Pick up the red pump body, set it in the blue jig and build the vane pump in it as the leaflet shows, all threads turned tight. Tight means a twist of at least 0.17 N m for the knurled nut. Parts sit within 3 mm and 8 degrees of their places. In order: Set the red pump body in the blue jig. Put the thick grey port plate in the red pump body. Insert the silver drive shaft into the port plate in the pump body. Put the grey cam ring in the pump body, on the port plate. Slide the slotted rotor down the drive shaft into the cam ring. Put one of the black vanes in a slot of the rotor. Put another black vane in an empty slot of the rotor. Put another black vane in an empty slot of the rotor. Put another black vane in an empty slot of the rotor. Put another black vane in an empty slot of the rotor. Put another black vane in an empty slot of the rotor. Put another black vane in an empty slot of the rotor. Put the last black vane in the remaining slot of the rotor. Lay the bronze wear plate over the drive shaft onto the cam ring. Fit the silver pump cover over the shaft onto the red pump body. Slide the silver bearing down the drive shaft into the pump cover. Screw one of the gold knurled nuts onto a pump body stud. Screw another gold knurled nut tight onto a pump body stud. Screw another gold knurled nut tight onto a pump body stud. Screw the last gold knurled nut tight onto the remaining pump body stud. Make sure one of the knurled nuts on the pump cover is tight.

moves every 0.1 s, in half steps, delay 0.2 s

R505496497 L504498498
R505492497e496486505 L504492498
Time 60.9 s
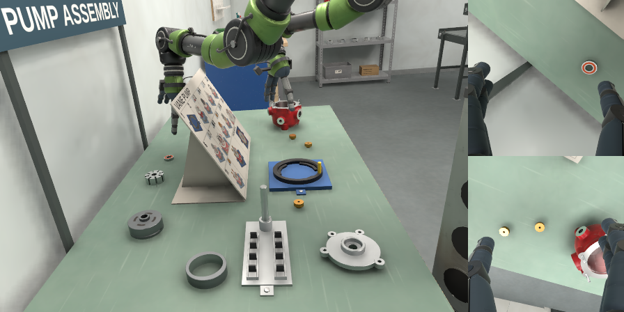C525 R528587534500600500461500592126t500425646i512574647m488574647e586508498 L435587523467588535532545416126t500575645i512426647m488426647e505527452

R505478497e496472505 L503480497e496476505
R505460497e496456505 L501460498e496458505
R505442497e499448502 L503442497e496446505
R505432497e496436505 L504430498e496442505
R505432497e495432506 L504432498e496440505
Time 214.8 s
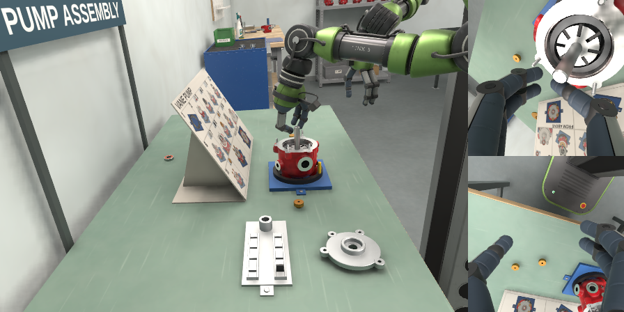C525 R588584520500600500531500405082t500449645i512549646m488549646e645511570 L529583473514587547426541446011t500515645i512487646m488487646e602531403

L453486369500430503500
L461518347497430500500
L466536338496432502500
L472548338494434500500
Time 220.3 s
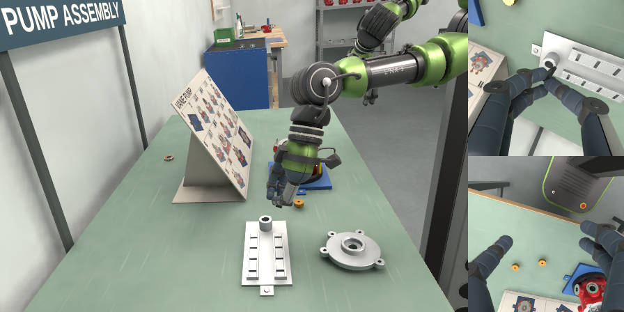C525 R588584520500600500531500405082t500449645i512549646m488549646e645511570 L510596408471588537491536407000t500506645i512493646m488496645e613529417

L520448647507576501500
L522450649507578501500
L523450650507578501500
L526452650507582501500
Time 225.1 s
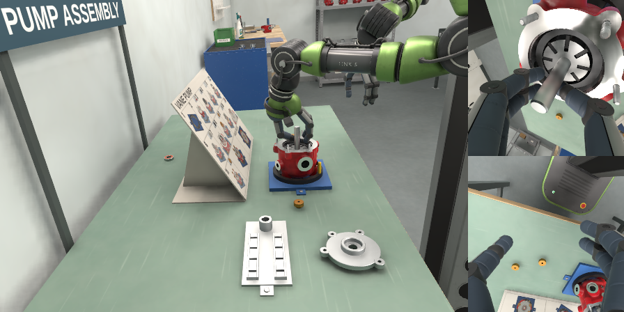C525 R588584520500600500531500405082t500449645i512549646m488549646e645511570 L534593470543587523410540516005t500512645i512490647m488490647e599532407

L541450501472474550500t500525500i500475500m500475500
L550470485466462563500t500526500i500473500m500473500
L553492467463456573500t500527500i500472500m500472500
L547504456466454576500t500527500i500472500m500472500
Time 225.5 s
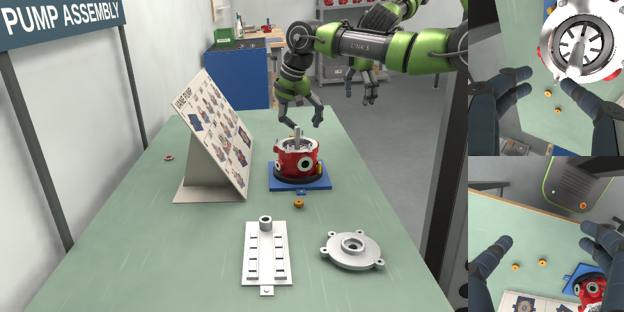C525 R588584520500600500531500405082t500449645i512549646m488549646e645511570 L539584472523596516403523503051t500535646i512467647m488467647e603530397

L537510458471460570500t500525500i500475500m500474500
L526510464480468557500t500520499i500484499m500482499
L515506476487480536500t500518496i500491499
Lt500511496i500496499
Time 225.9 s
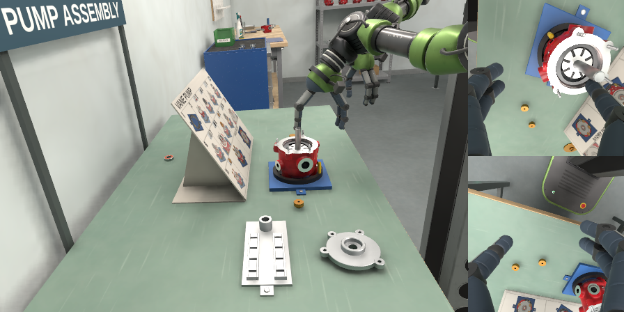C525 R588584520500600500531500405082t500449645i512549646m488549646e645511570 L546585466481598497404481479118t500567647i512433648m488432648e595528387

Lt500501500
Lt500495502
hold
hold
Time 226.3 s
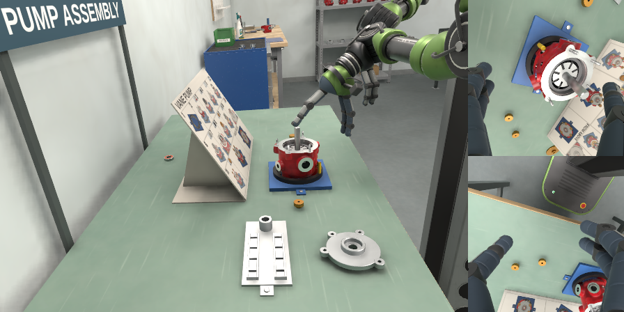C525 R588584519500600500531500405082t500449645i512549646m488549646e645511570 L547585463470595492409469474126t500579644i512427647m488427647e593529387

L501520498
L501538496
L502554494
L501558496
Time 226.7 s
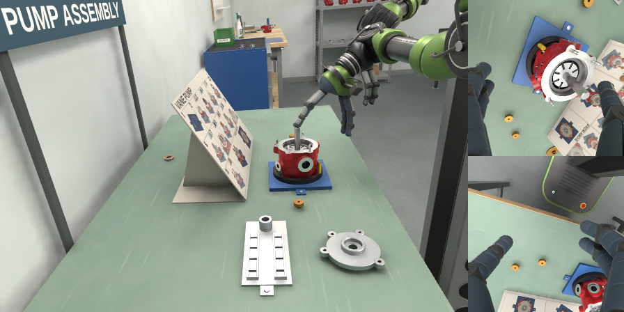C525 R588584520500600500531500405082t500449645i512549646m488549646e645511570 L547587463470595492409469474126t500575646i512427647m488427647e593529388

L501556496
L501552496
L501542496
L501534496
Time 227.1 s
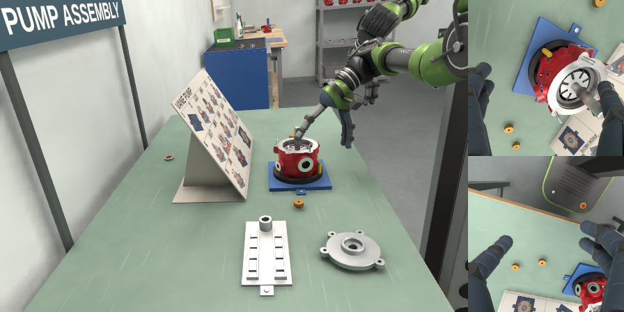C525 R588584520500600500531500405082t500449645i512549646m488549646e645511570 L547597462470595491409469474126t500575646i512427647m488427647e593529389

L501524498
L501518498
L501512498
L500510497
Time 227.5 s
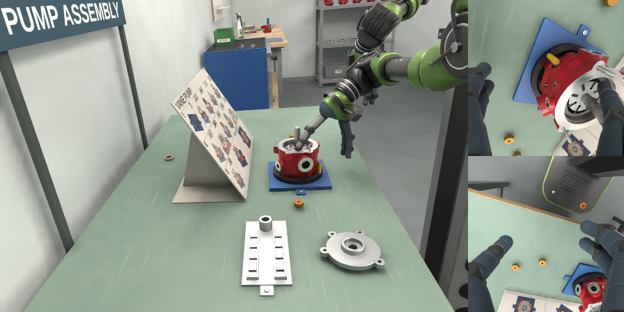C525 R588584520500600500531500405082t500449645i512549646m488549646e645511570 L547602462470595492409469474126t500575646i512427647m488427647e592529390

L500506500
L500504503
L502502504t500499500
L500502506
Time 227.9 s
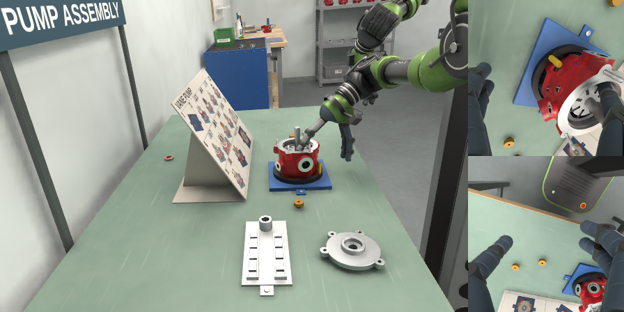C525 R588584520500600500531500405082t500449645i512549646m488549646e645511570 L547603462470595492409469474126t500575645i512427647m488427647e592529390

L500500506
L500498506t500498501
L500486503
L500474500t500498501
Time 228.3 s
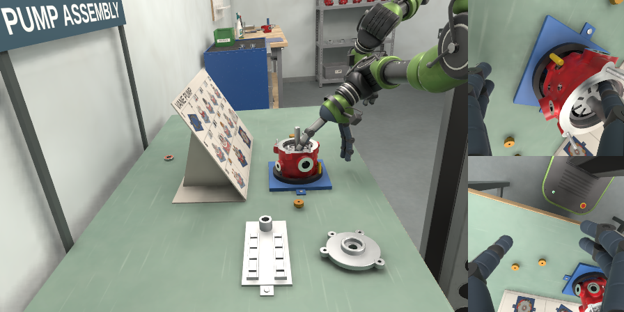C525 R588584520500600500531500405082t500449645i512549646m488549646e645511570 L547603463470595492409469474126t500575645i512427647m488427647e592530391

L500464497
L501458498t500501500
L501458498t500501500
L500460500
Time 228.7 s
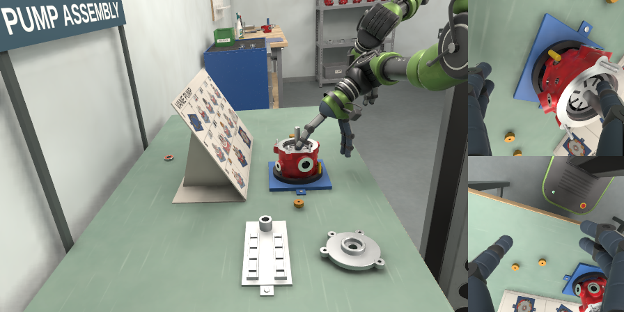C525 R588584520500600500531500405082t500449645i512549646m488549646e645511570 L547599463470595492409469474126t500573646i512427647m488427647e592529390

L500472500
hold
hold
hold
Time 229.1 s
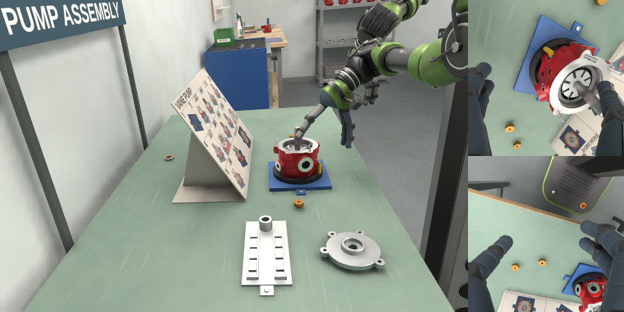C525 R588584520500600500531500405082t500449645i512549646m488549646e645511570 L548593463470595492408469474126t500574646i512427647m488427647e593529389

hold
L500482497
L501462498
L502446501
L502444504500504500500
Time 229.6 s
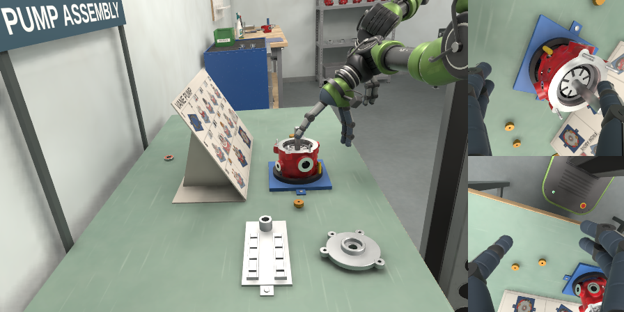C525 R588584520500600500531500405082t500449645i512549646m488549646e645511570 L547591463470595492408469474126t500574646i512427647m488427647e593529389

L502458513500520500500
L504474520500540500500
L506490524500554500500
L506504524500556500500
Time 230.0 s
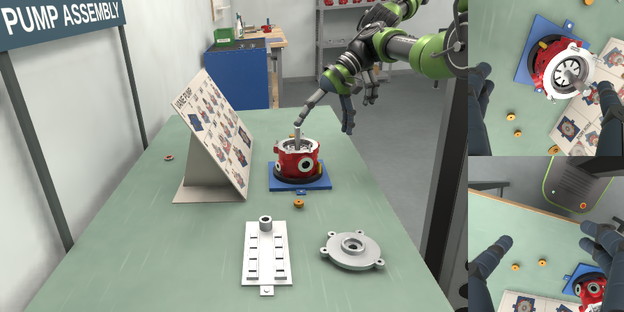C525 R588584520500600500531500405082t500449645i512549646m488549646e645511570 L548583465470595493407469479126t500574646i512427647m488427647e593528386

L506524518502540501500
L504542511
L503552505
L502552501500502500500
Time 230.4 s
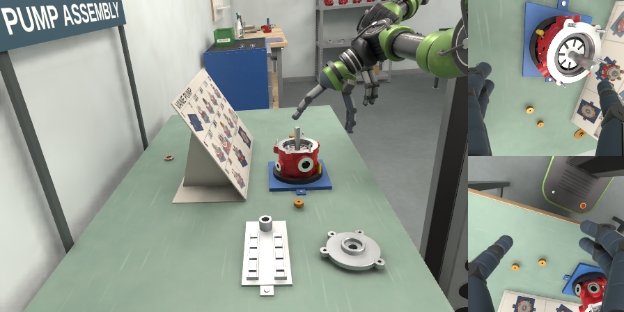C525 R588584520500600500531500405082t500449645i512549646m488549646e645511570 L549585469469595502405469506126t500574646i512427647m488427647e593527382

L500536500
hold
hold
hold
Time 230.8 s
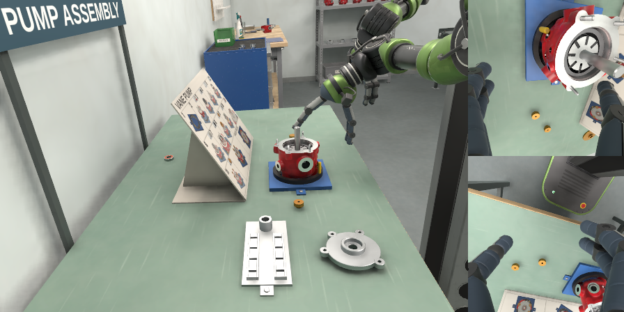C525 R588584520500600500531500405082t500449645i512549646m488549646e645511570 L549593469469595502405469507126t500574646i512427647m488427647e592527383

hold
L500516500
L500532500
L500540500
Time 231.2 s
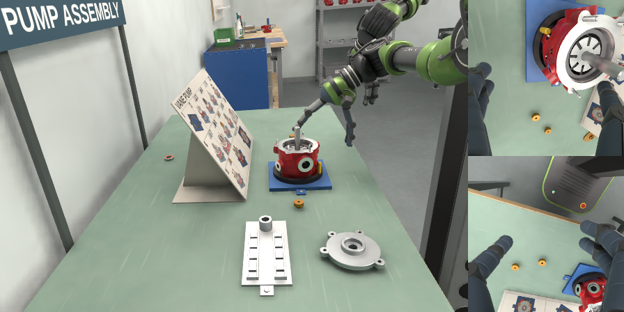C525 R588584520500600500531500405082t500449645i512549646m488549646e645511570 L549593469469595502405469507126t500574646i512427647m488427647e592527383

L501538498
L500532500
L502526501
L502518501
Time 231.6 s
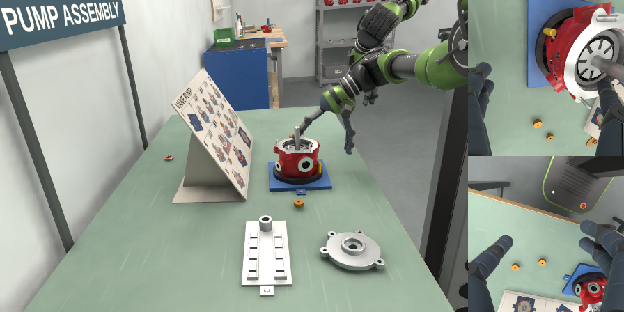C525 R588584520500600500531500405082t500449645i512549646m488549646e645511570 L549600469469595502405469507126t500574646i512427647m488427647e592528385

L500514500
L500512500
L500510500
L500506497
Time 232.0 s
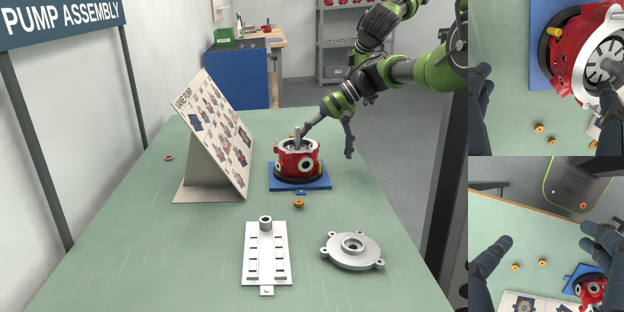C525 R588584520500600500531500405082t500449645i512549646m488549646e645511570 L549603470469595502405469507126t500574646i512427647m488427647e592528386

L501502496
L501502493t500499500
L502502491
L501502490
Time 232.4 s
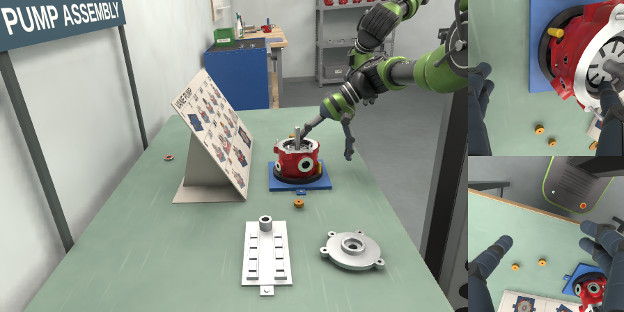C525 R588584520500600500531500405082t500449645i512549646m488549646e645511570 L549603469469595502405469507126t500575645i512427647m488427647e592528386

L499498492t500498500
L500490494
L500478497
L500468500t500499501
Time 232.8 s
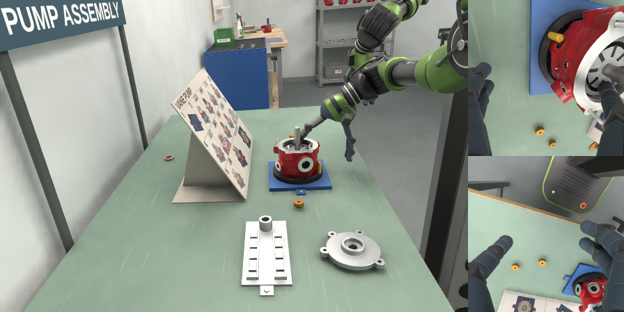C525 R588584520500600500531500405082t500449645i512549646m488549646e645511570 L549603468469595502405469508126t500574645i512427647m488427647e592528384

L500460503
L500456506t500501500
L500456506
L499468504
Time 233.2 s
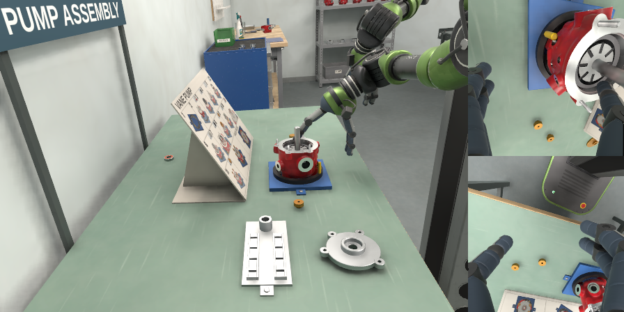C525 R588584520500600500531500405082t500449645i512549646m488549646e645511570 L549597468469595502405469507126t500574646i512427647m488427647e592527383

hold
L500494500
hold
hold
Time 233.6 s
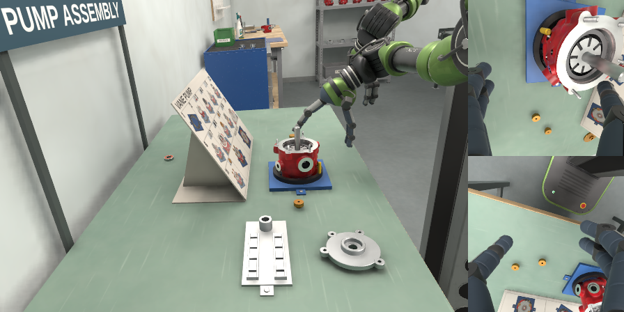C525 R588584520500600500531500405082t500449645i512549646m488549646e645511570 L549593469469595502405469507126t500574645i512427647m488427647e593527383

L491510508500482500500
L480522517500464500500
L472530526500448500500
L471534528500446500500
L477532523500458500500
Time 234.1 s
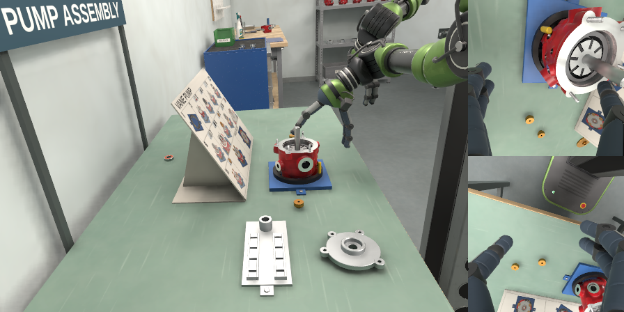C525 R588584519500600500531500405082t500449645i512549646m488549646e645511570 L546596471469595498405469492126t500574645i512427647m488427647e592529391

L485528514
L493522505500490500500
L498518499
L500514497
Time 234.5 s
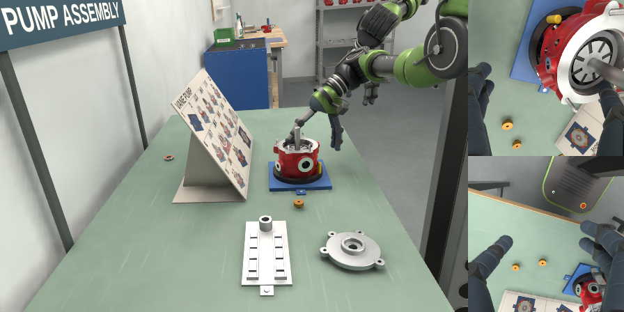C525 R588584520500600500531500405082t500449645i512549646m488549646e645511570 L543601474470595492408469475126t500574645i512427647m488427647e591531401

L501514498t500498501
L500512497t500496502
L501508496t500494503
L502506494t500493503
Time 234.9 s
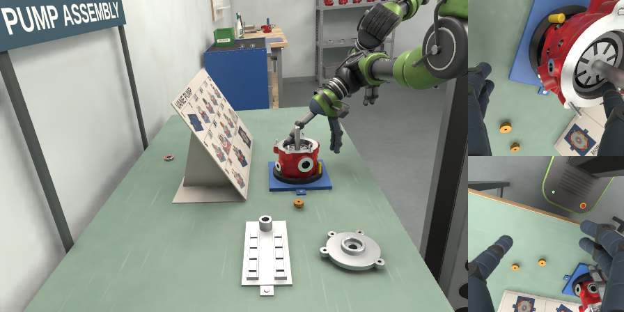C525 R588584520500600500531500405082t500449645i512549646m488549646e645511570 L543602474468595492409467474126t500579643i512427647m488427647e591532402

L504504493t500491504
L504494493t500490504
L504482493501502496500t500489504
L508478488501514496500
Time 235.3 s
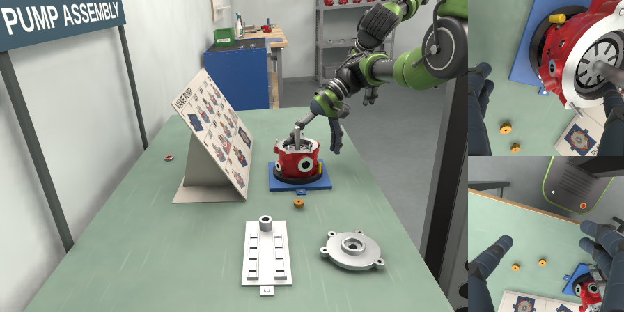C525 R588584520500600500531500405082t500449645i512549646m488549646e645511570 L543602474469595492409467475126t500577644i512427647m488427647e591531401

L513478485500530497500t500501500
L522486474500548500500t500504499
L529490467500564500500t500504498
L528496456500572500500
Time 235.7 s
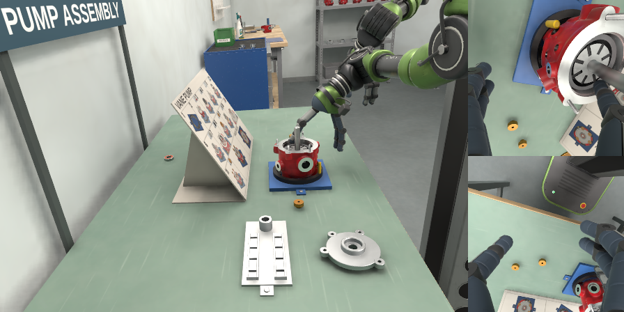C525 R588584520500600500531500405082t500449645i512549646m488549646e645511570 L545599472469595496406469488126t500572647i512427647m488427647e592530394

L526500449500574500500
L520504446501570498500t500501500
L516506451503562500500
L513510466503542500500
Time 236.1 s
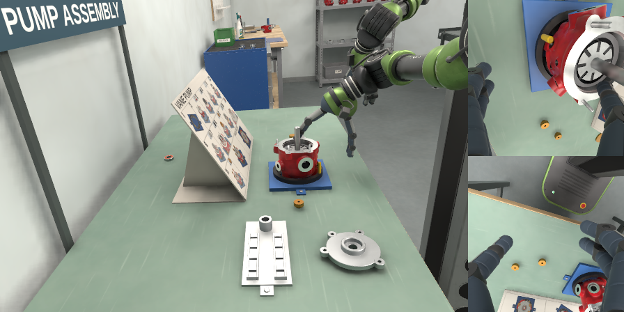C525 R588584519500600500531500405082t500449645i512549646m488549646e645511570 L550599465470595508409469527126t500574645i512427647m488427647e595524375

L510516482502524501500
L505518494
L501516498
L500514500
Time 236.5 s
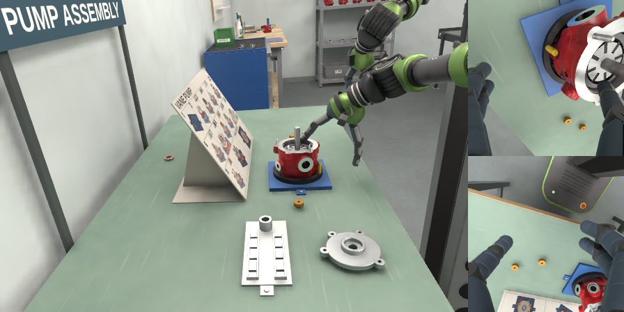C525 R588584519500600500531500405082t500449645i512549646m488549646e645511570 L552601461472595514416469544126t500574646i512427647m488427647e599520368

L500510500
L498508499
L497504497
L495502496
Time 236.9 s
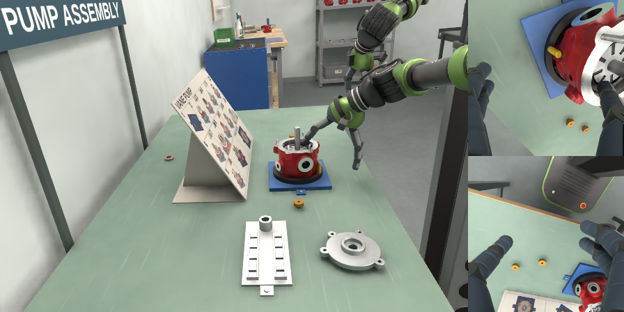C525 R588584520500600500531500405082t500449645i512549646m488549646e645511570 L551603460472595514416469544126t500574646i512427647m488427647e599520368

L497498495
L498490496
L500478497
L500466500
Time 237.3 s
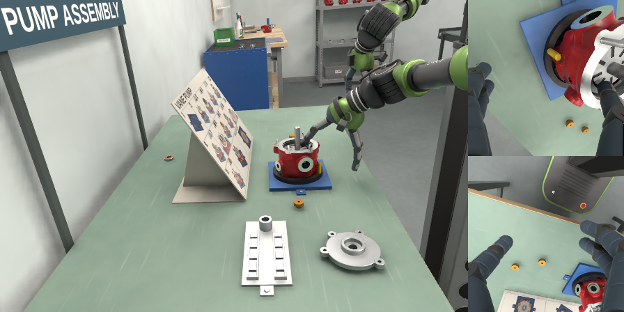C525 R588584520500600500531500405082t500449645i512549646m488549646e645511570 L551603460472595514416469544126t500574645i512427647m488427647e600520368

L502458501
L502456501
L503458503
L502470501
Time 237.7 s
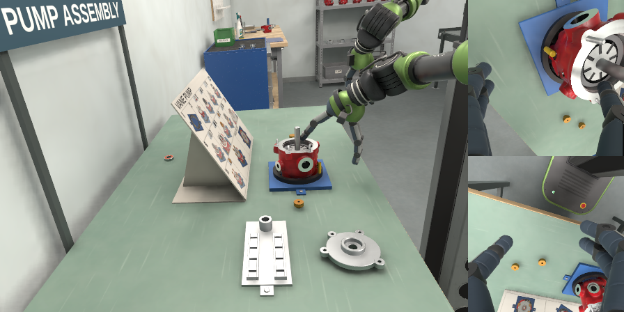C525 R588584519500600500531500405082t500449645i512549646m488549646e645511570 L551596460472595514416469544126t500574646i512427647m488427647e601519366

hold
L501494498
hold
hold
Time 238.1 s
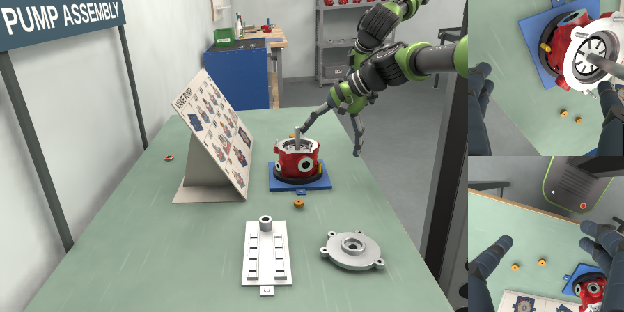C525 R588584520500600500531500405082t500449645i512549646m488549646e645511570 L551593460472595514416469544126t500574646i512427647m488427647e601518365

hold
Rt500492500i500508500m500508500 L500478500
Rt500484500i500517500m500517500 L500456500500498500500t500496500i500504500m500504500
Rt500477500i500522501m500522501 L498440496503488497500t500495500i500505500m500505500
Ri500514501m500514501 L496440489504474495500t500495500i500505500
